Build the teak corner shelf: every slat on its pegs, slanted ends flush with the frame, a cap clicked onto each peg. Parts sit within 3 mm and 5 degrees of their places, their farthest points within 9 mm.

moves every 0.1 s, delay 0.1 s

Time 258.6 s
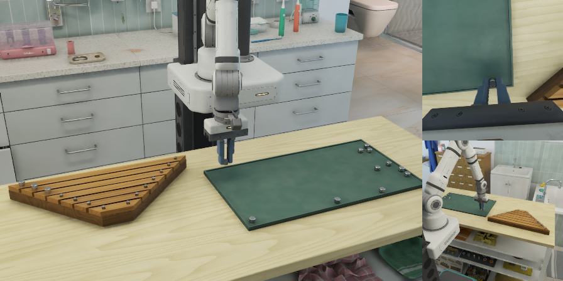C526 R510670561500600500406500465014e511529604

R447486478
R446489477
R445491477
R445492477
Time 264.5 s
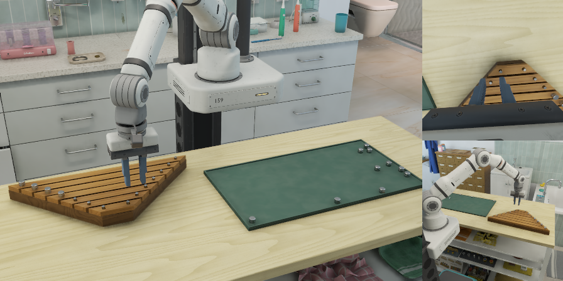C526 R459659513499600501406499465026e482551589

R560501493
R560503494
R560504494
R560505494
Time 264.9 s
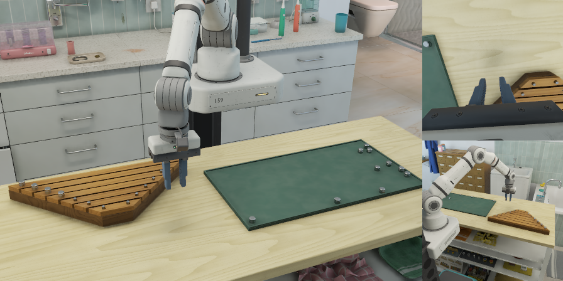C526 R483659510499600500406499465026e494549587

R560506493
R560509493
R559512494
R555515494
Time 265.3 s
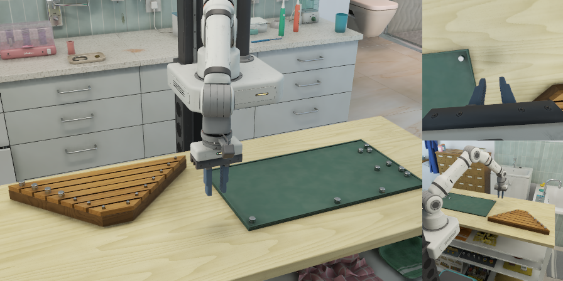C526 R507662508499600501406499465026e507551585

R548519494
R536521496
R522520498
R510514499
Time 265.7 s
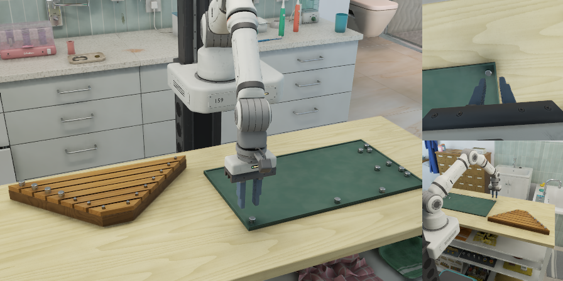C526 R525670505499600500406499465026e517557582

R503507500
hold
hold
R500500500
R500501500
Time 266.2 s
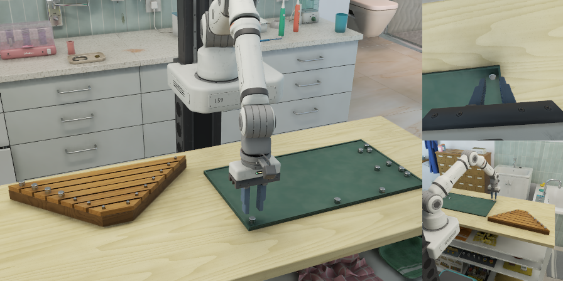C526 R527673505499600500406499465026e519559581

R500506500
R500512500
R500515500
R500515500
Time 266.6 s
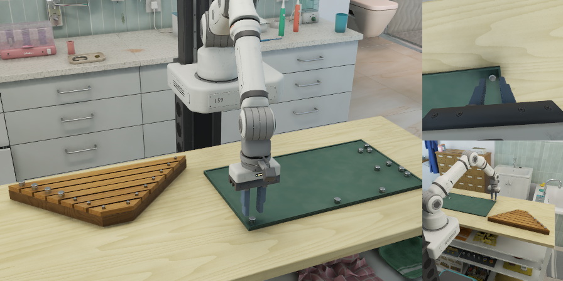C526 R527675505499600500406499465026e519561580

R500510500
R500507501
R500504500
hold
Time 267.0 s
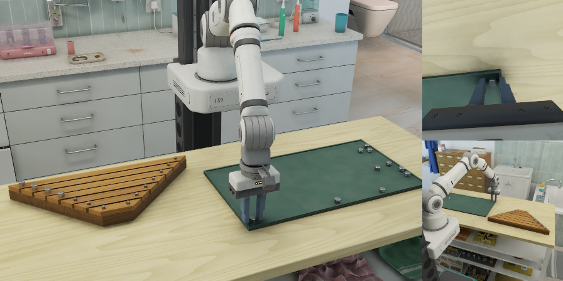C526 R527680505499600500406499465026e519564579

R500500500
hold
hold
R500500500500500500474
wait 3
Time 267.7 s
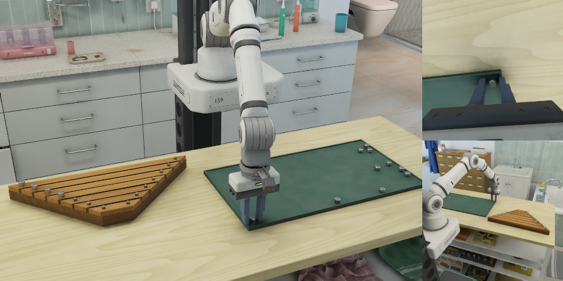C526 R527680505499600500406499465023e519564579

hold
hold
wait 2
R499490501
R495480501
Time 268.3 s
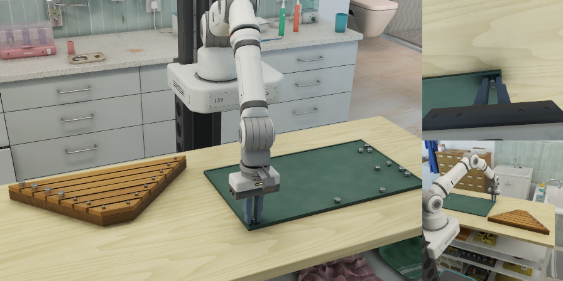C526 R527680505499600500406499465014e519564579

R481472502
R465473503
R451477504
R444481504
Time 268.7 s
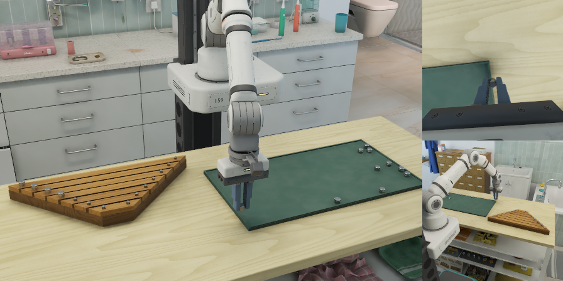C526 R518670506499600500406499465014e515557581

R441485505
R440489505
R439491505
R439493505
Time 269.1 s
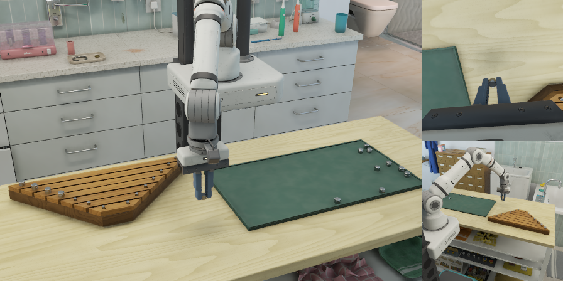C526 R494665508500600500406500465014e503553584

R439494505
R439495505
R439496505
R439497505
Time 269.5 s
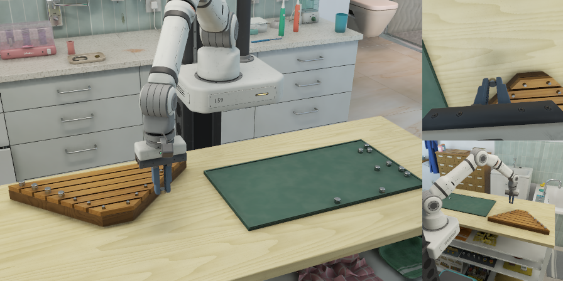C526 R470662510500600500406500465014e490553586

R439497505
R439498504
R439499505
R440500504
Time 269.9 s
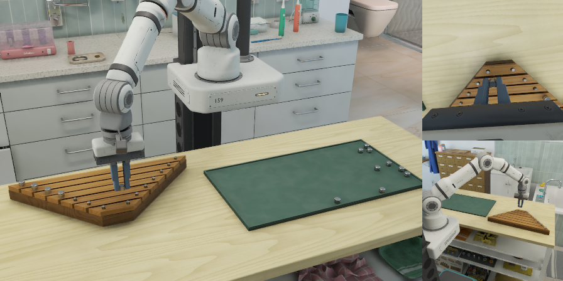C526 R445661512500600501406500465014e477556588

R444501504
R450502504
R462503503
R474503502
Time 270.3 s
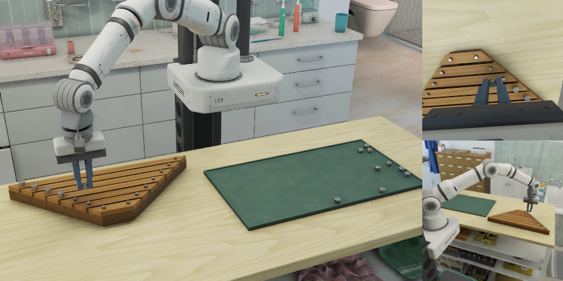C526 R424662514500600501406500465014e466564589

R487502501
hold
hold
hold
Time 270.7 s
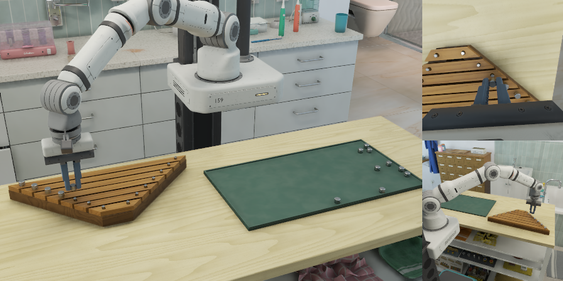C526 R419663514499600501406500465014e462568589

R500500500
R500504500
R500510500
R500514500
R500514500
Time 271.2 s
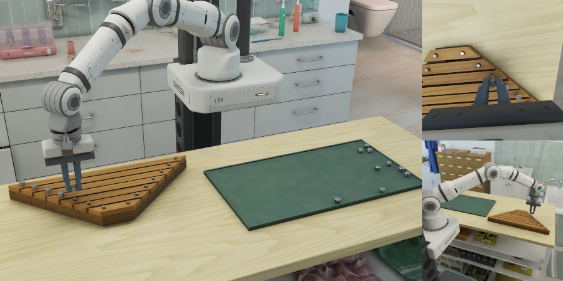C526 R419664514499600501406500465014e462569589

R500510500
R500506500
R500504500
hold
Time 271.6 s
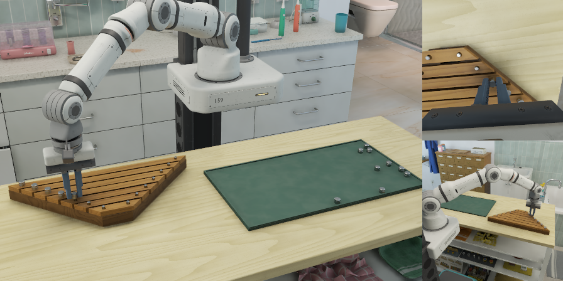C526 R419669514499600501406500465014e462572588

R501501500
hold
R500500501
R500501501
R499502500
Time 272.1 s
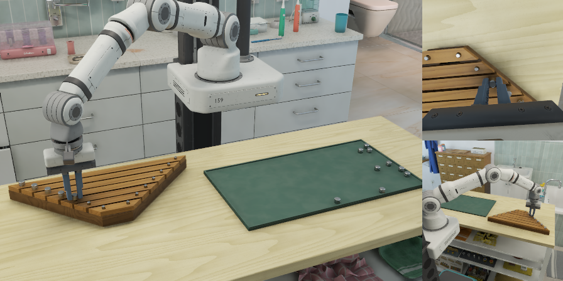C526 R419670514499600501406500465014e462572588

R500503500
R500503500
hold
hold
R500501500500500500512
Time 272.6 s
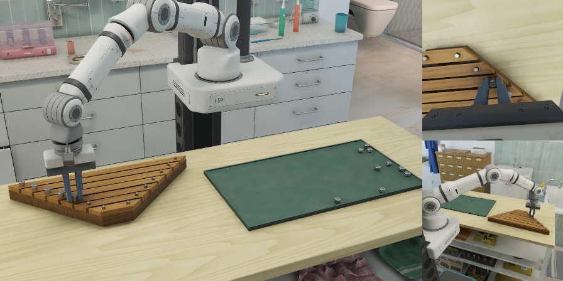C526 R419670514499600501406500465014e461572588

hold
hold
hold
R501498500
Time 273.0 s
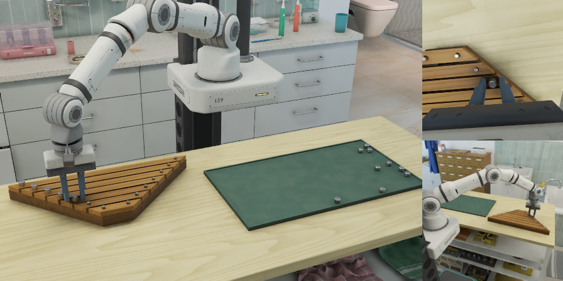C526 R419671514499600501406500465026e461573587

R504491500
R510483501
R524479502
R539480503
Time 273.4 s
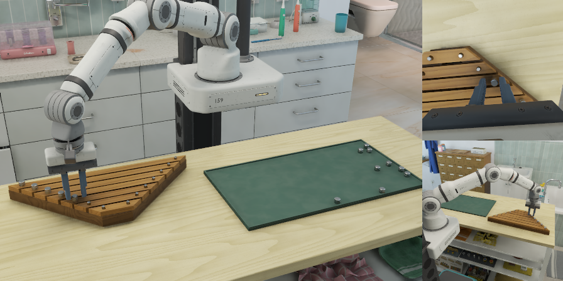C526 R421668514499600501406500465026e463570588

R551484504
R556487505
R558490505
R559491505
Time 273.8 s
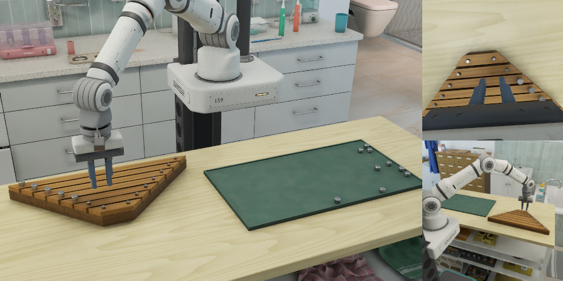C526 R439661516499600500406499465026e473556590

R560493505
R560495505
R560496505
R560497505
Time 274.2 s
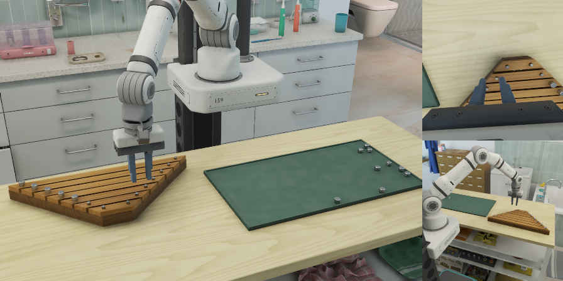C526 R462658517499600500406499465026e485547591

R560497505
R559498505
R559499505
R559500505
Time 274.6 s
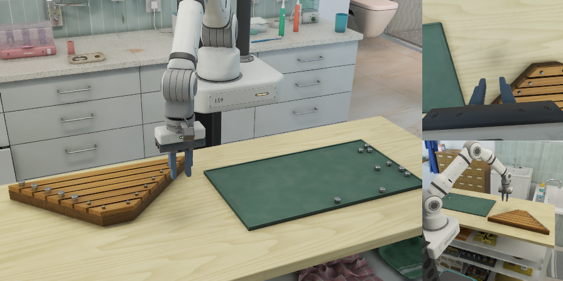C526 R486657519499600500406499465026e498541593

R560500505
R560500505
R560502505
R560503505
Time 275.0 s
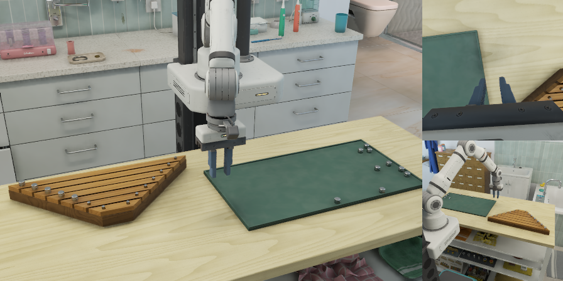C526 R510657521499600500406499465026e510539594

R559504505
R559504505
R559505505
R560506505
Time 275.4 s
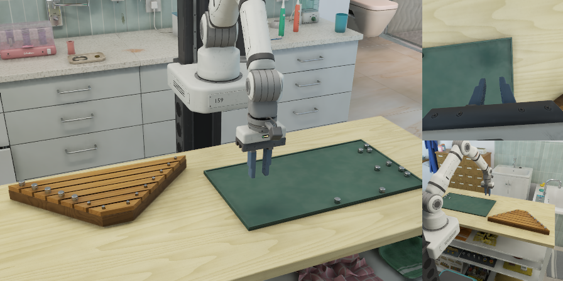C526 R534659523499600500406499465026e522540594

R559507505
R559508504
R558511504
R557514505
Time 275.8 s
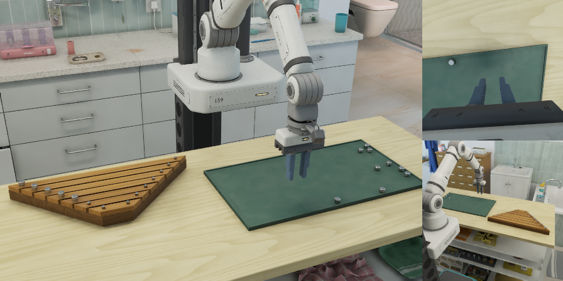C526 R558662525499600500406499465026e535544594

R552517505
R544519504
R530519502
R516517501
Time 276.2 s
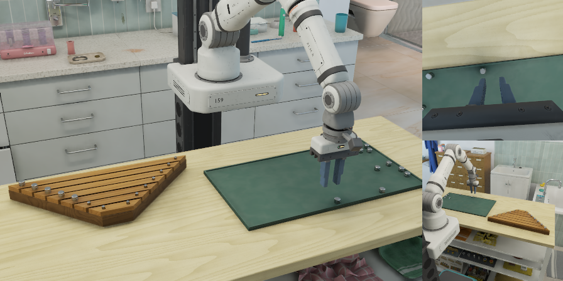C526 R579668526499600500406499465026e547552593

R506511500
hold
hold
hold
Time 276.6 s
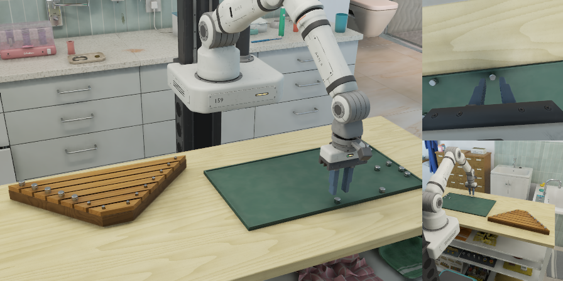C526 R583673526499600500406499465026e550556592

hold
hold
R500506500
R499512500
R499516501
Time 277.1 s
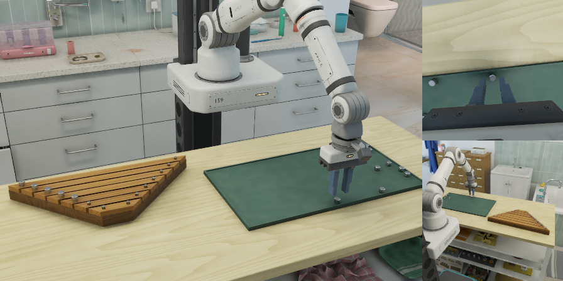C526 R583674527499600500406499465026e550556592

R500514500
R500510501
R500506500
R500503500
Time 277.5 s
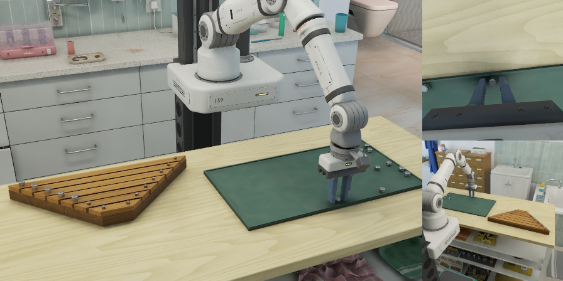C526 R583679527499600500406499465026e550560590

hold
R500500500
hold
hold
R500500500500500500474
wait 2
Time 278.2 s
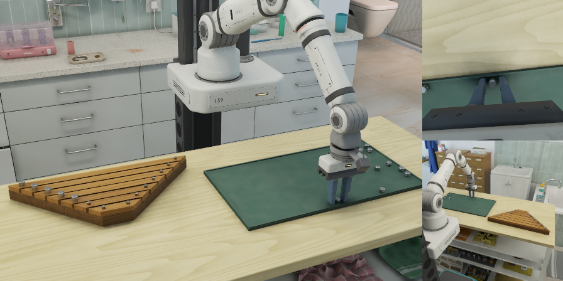C526 R583680526499600500406499465026e551560590

hold
hold
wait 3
R498490500
R494481500
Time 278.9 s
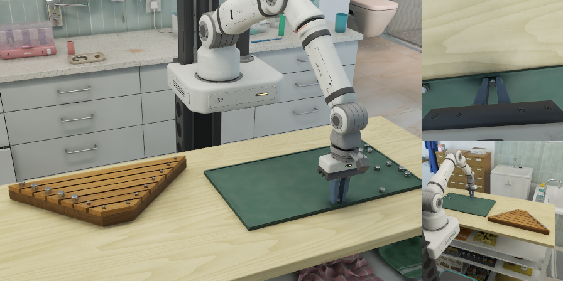C526 R583680526499600500406499465014e551560590

R479475498
R464476497
R450479494
R444483494
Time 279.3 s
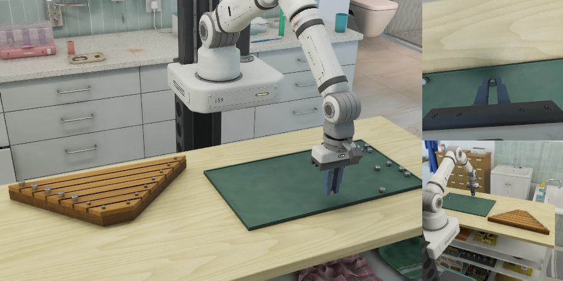C526 R576672526499600500406499465014e545554591

R441488494
R441490494
R441491493
R440492493
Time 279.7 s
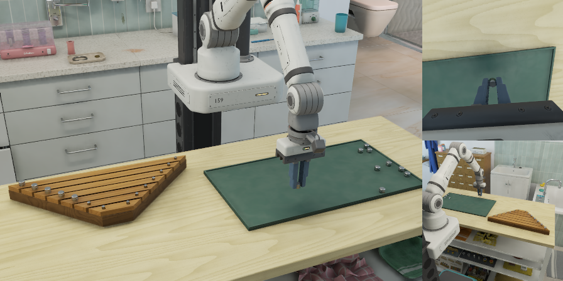C526 R553666523500600500406500465014e533547591

R440493493
R440495494
R440495494
R440496493
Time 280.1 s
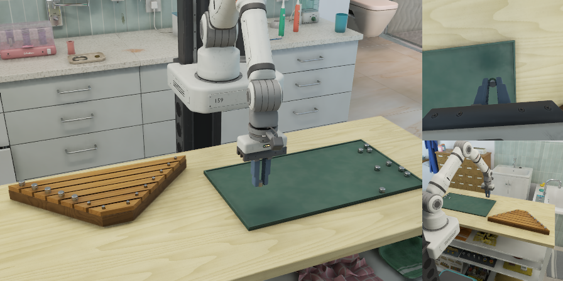C526 R529664521500600500406500465014e520544591

R440496493
R441497493
R441497494
R440497494
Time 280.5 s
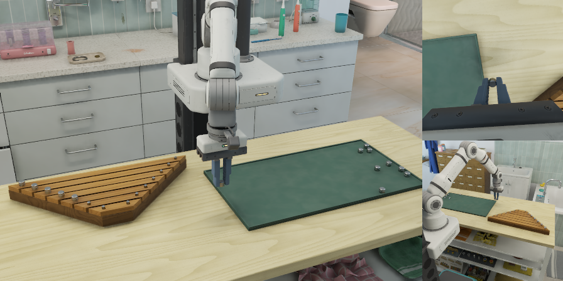C526 R505662518500600500406500465014e507544590

R440497493
R440498493
R440499493
R440499494
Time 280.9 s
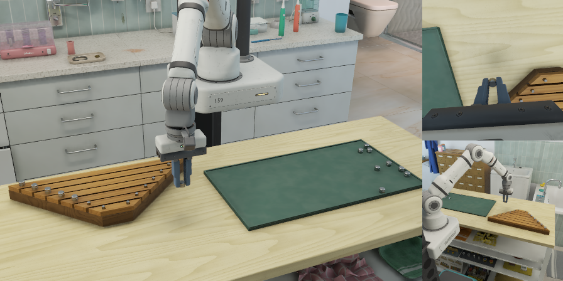C526 R481661516500600501406500465014e495546589

R440499494
R440499493
R440501493
R441501493
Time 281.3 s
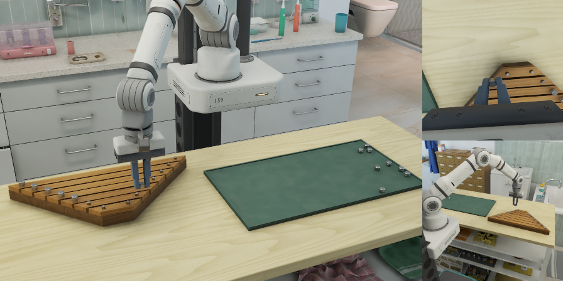C526 R457661513500600501406500465014e482553588

R445501494
R451501495
R463503496
R475503497
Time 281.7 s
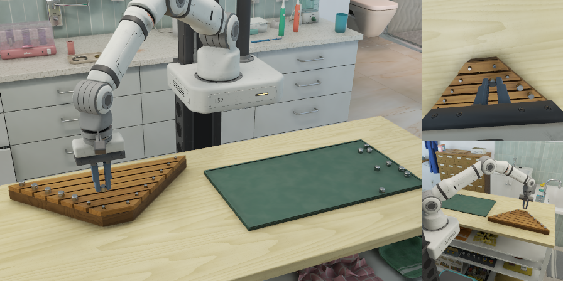C526 R435662511500600501406500465014e471563587

R487502498
hold
hold
hold
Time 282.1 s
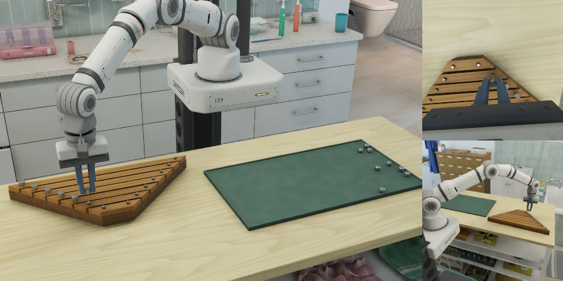C526 R428663510499600501406500465014e467567587

hold
R500507500
R501513500
R501516500
R500512500
